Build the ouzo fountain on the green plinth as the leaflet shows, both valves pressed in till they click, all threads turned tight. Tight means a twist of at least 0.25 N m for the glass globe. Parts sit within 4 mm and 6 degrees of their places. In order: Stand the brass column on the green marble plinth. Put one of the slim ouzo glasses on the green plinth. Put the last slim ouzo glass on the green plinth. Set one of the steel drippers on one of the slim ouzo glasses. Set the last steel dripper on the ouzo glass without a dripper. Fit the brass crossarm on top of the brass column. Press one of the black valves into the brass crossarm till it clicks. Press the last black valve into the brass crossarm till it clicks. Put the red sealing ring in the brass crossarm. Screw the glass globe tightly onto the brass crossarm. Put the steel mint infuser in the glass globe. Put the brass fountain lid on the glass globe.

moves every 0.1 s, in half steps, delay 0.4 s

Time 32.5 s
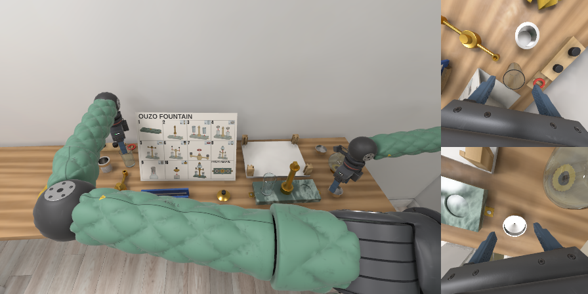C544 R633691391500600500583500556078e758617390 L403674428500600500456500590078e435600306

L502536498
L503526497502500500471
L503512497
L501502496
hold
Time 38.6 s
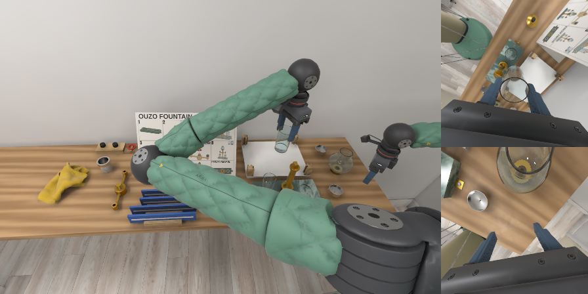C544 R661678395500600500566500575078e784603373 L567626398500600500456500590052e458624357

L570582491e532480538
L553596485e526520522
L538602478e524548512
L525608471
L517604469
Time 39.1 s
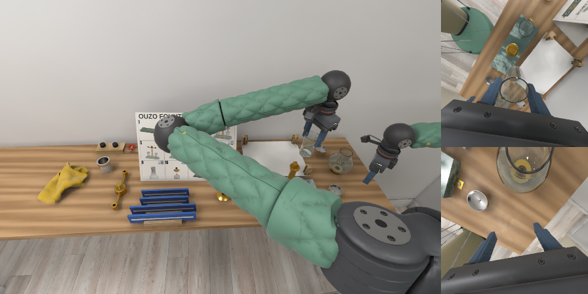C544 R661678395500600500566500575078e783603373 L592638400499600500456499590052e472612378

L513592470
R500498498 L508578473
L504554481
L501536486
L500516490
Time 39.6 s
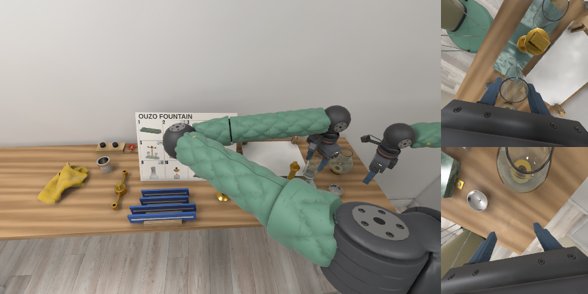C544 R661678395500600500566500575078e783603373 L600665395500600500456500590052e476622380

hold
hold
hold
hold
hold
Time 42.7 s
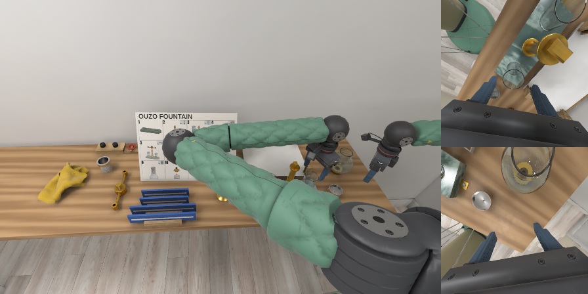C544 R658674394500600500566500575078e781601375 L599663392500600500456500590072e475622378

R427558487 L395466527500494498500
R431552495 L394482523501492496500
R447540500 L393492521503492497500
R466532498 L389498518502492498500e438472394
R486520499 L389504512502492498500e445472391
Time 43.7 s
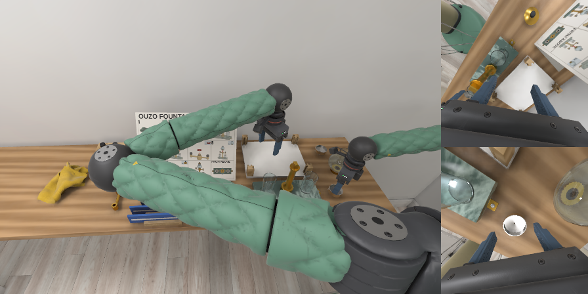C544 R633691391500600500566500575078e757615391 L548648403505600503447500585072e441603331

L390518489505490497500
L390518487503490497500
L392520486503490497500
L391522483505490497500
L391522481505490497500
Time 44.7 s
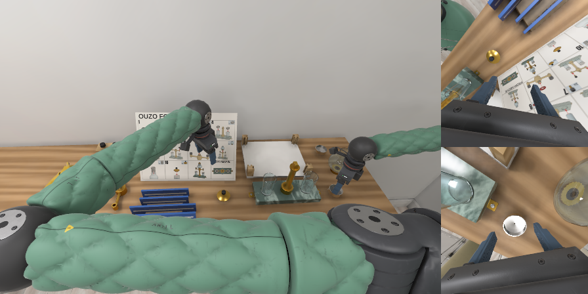C544 R633691391500600500566500575078e757615391 L490659399511599510433500574072e433585279

L393524482504492499500e504494474
L395526484502492498500e502500482
L392526486504492499500e502502492
L392526486505492497500e501502496
L390526487505492497500e499502504
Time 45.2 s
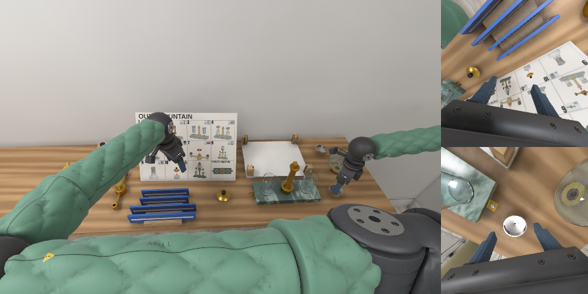C544 R633691391500600500566500575078e757615391 L464666395513598514428500569072e435579267

L390526487502492498500e497508512
Re492494506 L394526490502492500500e494512517
L395526492502492498500e495516523
L401526494504494499500e494518527
L413526495502496500500e493522529
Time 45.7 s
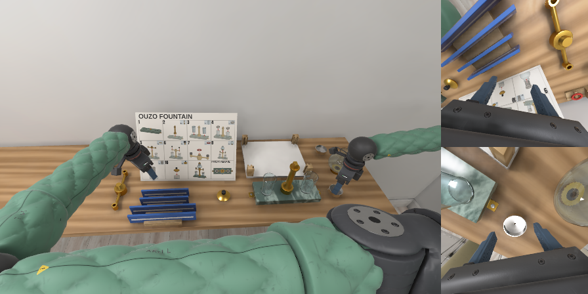C544 R633691391500600500566500575078e757615391 L436674392515597518423500564072e436579262

L437518496502496500500e494520527
L458514497e496510528
L474510496e497506524
Le496512518
hold
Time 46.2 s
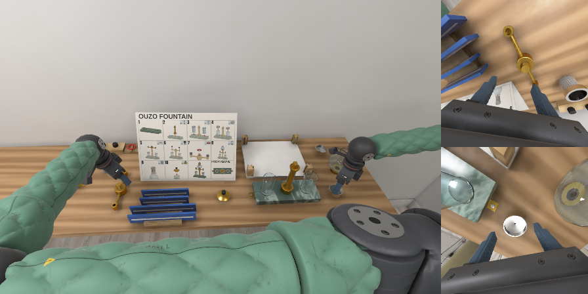C544 R633691391500600500566500575078e757614391 L410682390516597520420500560072e435582264

hold
L502498498
hold
hold
hold
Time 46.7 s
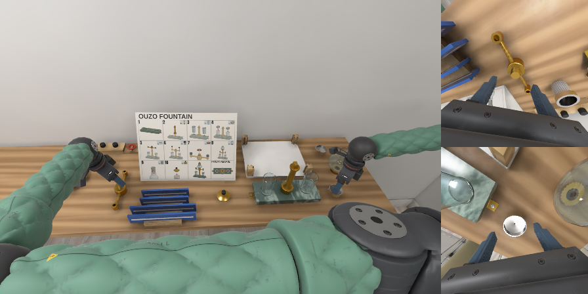C544 R633691391500600500566500575078e757614391 L405684390515597521419500559072e434583266

L504494499
hold
L502496498
hold
R502500498
R502512500
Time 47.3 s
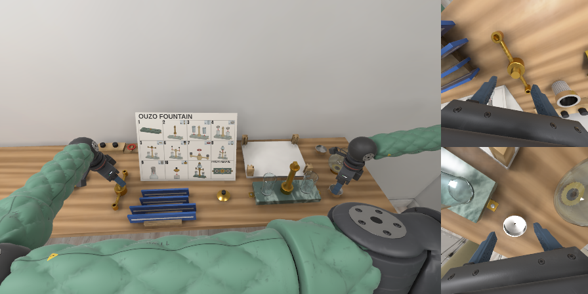C544 R633691391500600500566500575078e757614391 L406684390515597521419500559072e434583266

R502526500502500500500
R502540498
R502546498502500500473
R502532498
R502512498500500500500
hold
R502500498
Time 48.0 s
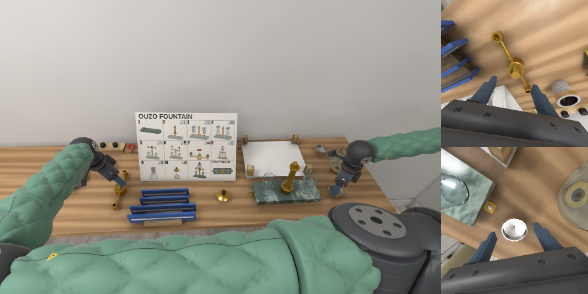C544 R633696391500600500566500575078e757617391 L406684390515597521419500559072e434583266

hold
R502500498500500500495
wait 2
R502488498
R502474498
R500452498500494500500
R497434495500488500500
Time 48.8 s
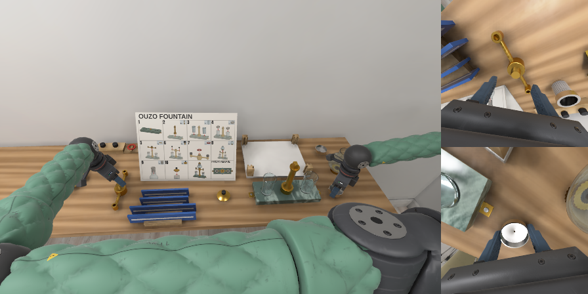C544 R633700391500600500566500575054e757619390 L406684390515597521419500559072e434583266

R493418496500482500500
R487414495500478500500
R477418495500476500500
R467428492500474500500
R448440492500474500500
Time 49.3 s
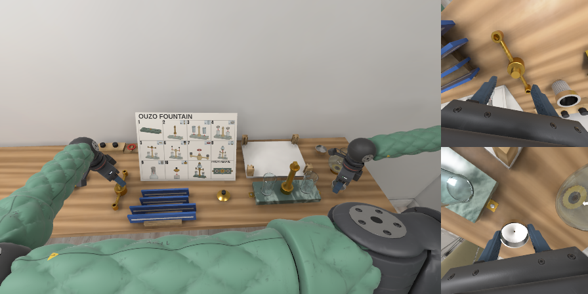C544 R633690391500600500561500579054e757614391 L406684390515597521419500559072e434583266

R434452491500472500500
R419466496500470500500
R409478502500470500500
R413490505500476500500
R427498504502482502500
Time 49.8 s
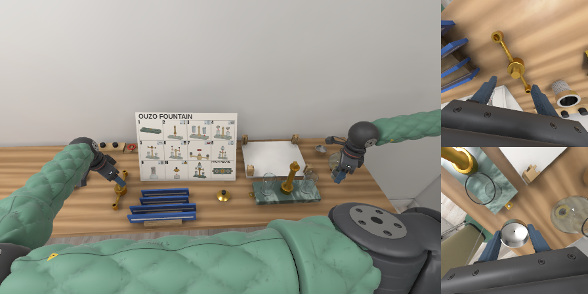C544 R621671390500600500540500592054e746602399 L406684390515597521419500559072e434583266

R452508503502488502500
R473512500502492502500
R490508500
hold
hold
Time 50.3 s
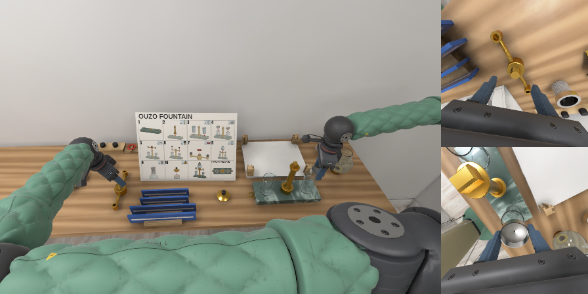C544 R602669391500600500522500598054e729601405 L405684391515597521419500559072e434583266

hold
hold
R505500497
R505508497498500500500
R504516499
R502516498
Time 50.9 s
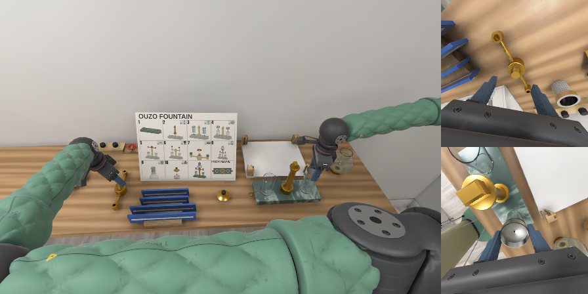C544 R600671391499600501519499598054e725602406 L406684390515597521419500559072e434583266

R502510498
R502504498
hold
hold
R500500498500500500514
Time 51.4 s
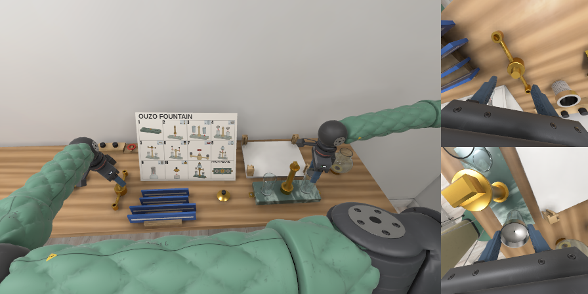C544 R600674391500600500519500598054e725604406 L406684390515597521419500559072e434583266

hold
hold
R503498497500500500500
R503488497
R502476498
R503464503500500500510
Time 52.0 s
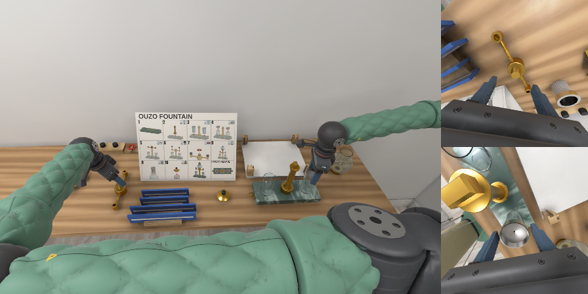C544 R600675391500600500519500598068e725605406 L406684390515597521419500559072e434583266

R508458508500502500500
R517456522500506500500
R531460546500512500500
R542472567500516500500
R549488583500520500500
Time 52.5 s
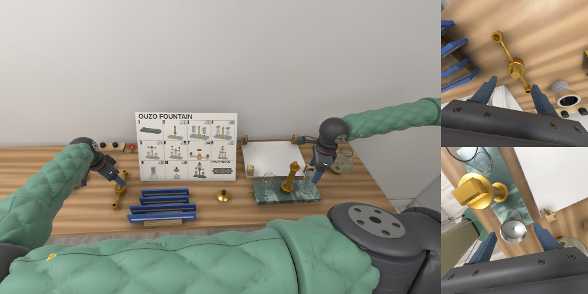C544 R601670392500600500519500598078e725602406 L406684390515597521419500559072e434583266

R551506590500522500500e536500488
R551524592500526500500
R549536589502526500500
R548546585502526500500
R550552585500526498500
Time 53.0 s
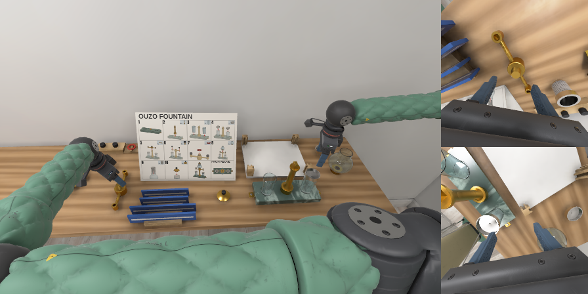C544 R610664408500600500532500595078e735598403 L406684390515597521419500559072e434583266

R552552586500526498500
R553552584502524500500
R554550580502522500500
R553544574502518500500
R547540562
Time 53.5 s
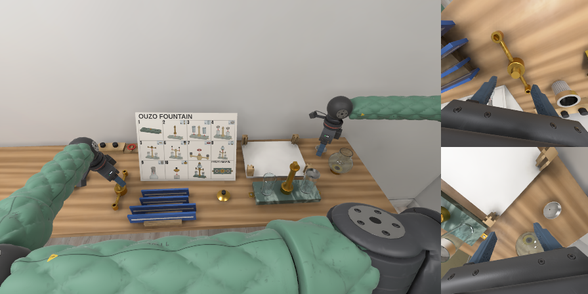C544 R624676433501600499555500583078e744604399 L406684390515597521419500559072e434583266

R536532547502504500500
R524522528
R515514514
R507506504
R502500500500500500500
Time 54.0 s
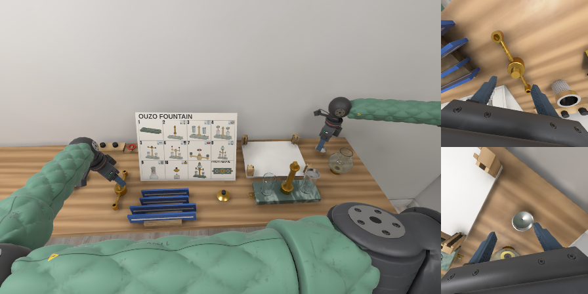C544 R635687450500600500565500576078e748609397 L406684390515597521419500559072e434583266

hold
hold
R502510498
R502526498
R503544497
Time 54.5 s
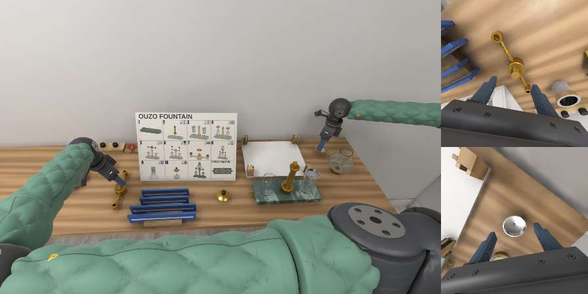C544 R637691454500600500566500575078e748611397 L406684390515597521419500559072e434583266

R500546498502500500473
R500532498
R500514498
hold
hold
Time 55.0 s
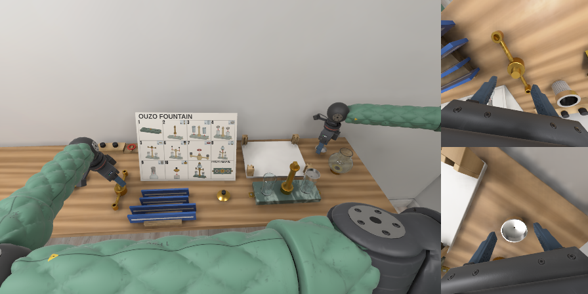C544 R638697454500600500566500575078e748614397 L406684390515597521419500559072e434583266

hold
R502498498500500500496
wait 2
R503484497
R501470496
R490448490
R476436478e480470514
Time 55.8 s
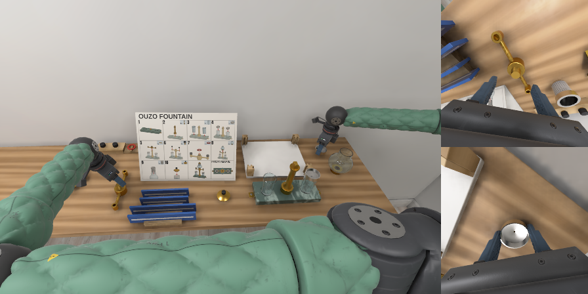C544 R637701454500600500566500575053e747616396 L406684390515597521419500559072e434583266

R455424463e469464520
R439422453
R428430447
R421434443
R415446442
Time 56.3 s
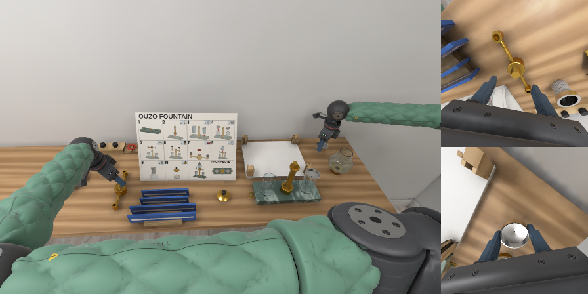C544 R634690451500600501566499575053e747612397 L406684390515597521419500559072e434583266

R411452443
R406462444
R405470441
R401476438
R401480438
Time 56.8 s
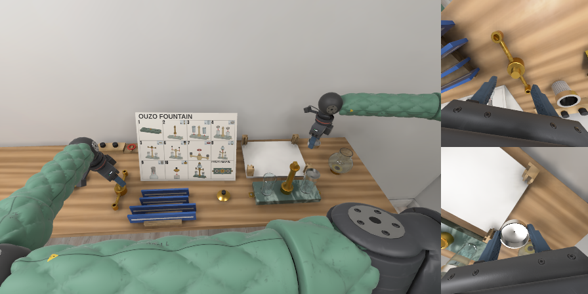C544 R614674437500600501566499575053e737604402 L406684390515597521419500559072e434583266

R404484437
R407488432
R414492427
R418496420
R427500414
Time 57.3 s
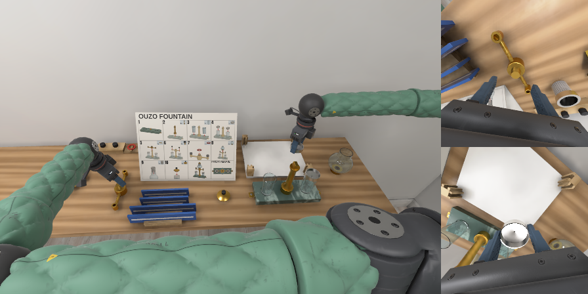C544 R586668421501600500566499575053e711602409 L406684390515597521419500559072e435583266

R435502409
R447504416
R458508425
R475510447
R485510466
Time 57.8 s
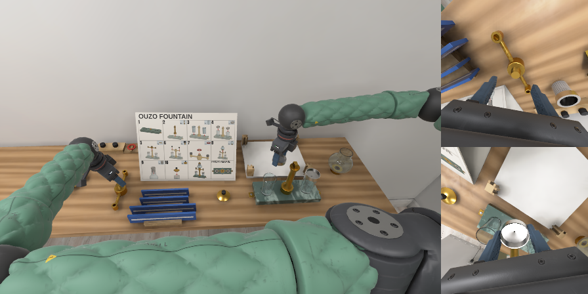C544 R565668400501600501566499575053e691603411 L406684390515597521419500559072e435583266

R496504483
hold
hold
hold
R502500498
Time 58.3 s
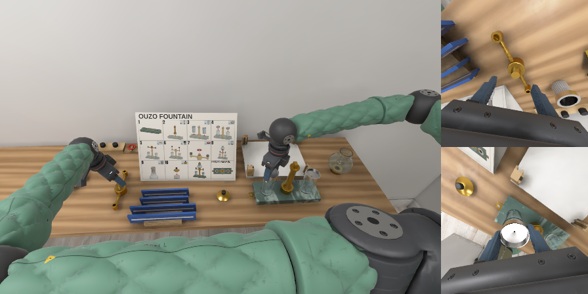C544 R558670388500600500566500575053e682605411 L406684390515597521419500559072e435583266

R502504498
R502510498
R502516498
R502516498
R502510498
R500502498
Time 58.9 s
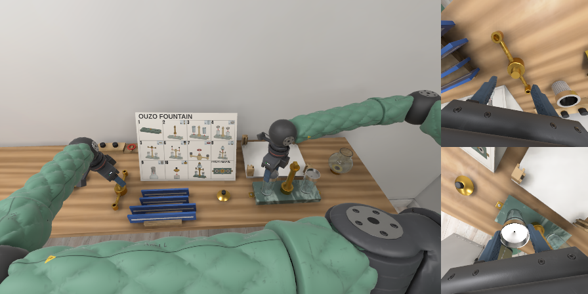C544 R558671388500600500566500575053e682605411 L406684390515597521419500559072e435583266

hold
hold
hold
R502498498502500500515 L501510496
L499524496
L501538496
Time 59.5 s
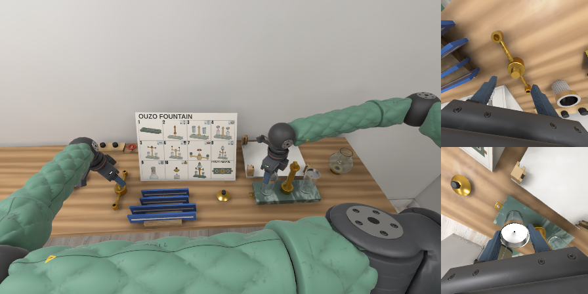C544 R558675388500600500566500575053e682607411 L406684390515597521419500559072e435583266

L500542498
L502544498
L500542498
L503534497
L503520497500500500465
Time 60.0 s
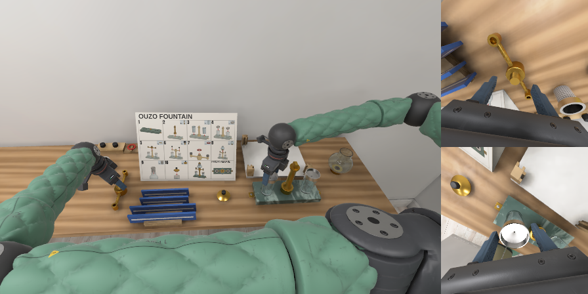C544 R558675388500600501566499575068e682607411 L405690390515597521419500559072e434584267

L503510497
L502502498
hold
hold
hold
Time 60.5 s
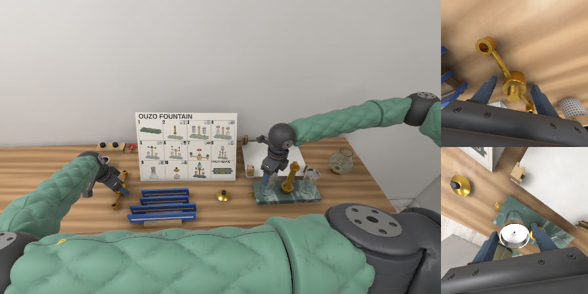C544 R558675388500600501566499575068e682607411 L405700390515597521419500559071e434585272

hold
R501484496 L500482498
R502472498500500500512 L502466498500502500500
R507460504 L505442497502506500500
R514456511 L512422494502510500500
R526450529 L522402493500516500500
R542450549 L539396490500520500500
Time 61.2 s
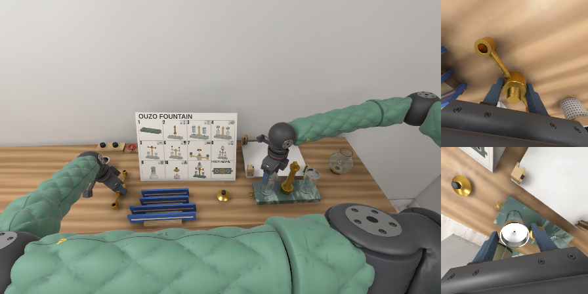C544 R558673388500600501566499575068e682607411 L405699390515597521419500559046e434585272

R557456564 L562404489500524500500
R570460571 L581418488500526500500
R580468572 L599436490500528500500
R586480565 L609454490500530498500e501502494
R593492558500500500500 L616468494500532498500e499508506
